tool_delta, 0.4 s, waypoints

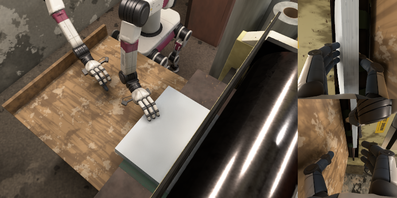R -225 914 629, 59 19 -78, 12 -98 -15, 71, tips 0 -45 145, 23 43 147, 0 43 147, -23 43 147. L 9 916 448, 49 25 -83, -13 97 22, 33, tips 0 24 145, 23 -27 147, 0 -27 147, -23 -27 147. Camera 932, 0 86 51, 100 1 0

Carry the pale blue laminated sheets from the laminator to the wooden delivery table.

R500500500500500500501t500500500i500500500m500500500r500500500 L500495498500500500481t500482493i500511497m500511497r500512497
